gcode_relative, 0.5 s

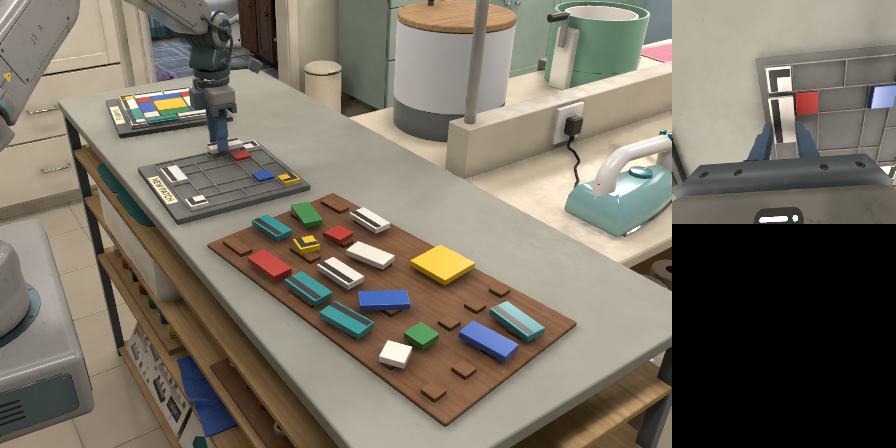R 527 448 44, 0 0 -100, 3 -100 0, 32. Base. Camera 158 -732 561, 41 76 -51, 88 -48 0

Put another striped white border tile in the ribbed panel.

G91 G1 X1.1 Y0.6 Z-9.8 A0.0 B0.0 C0.0 S0.2
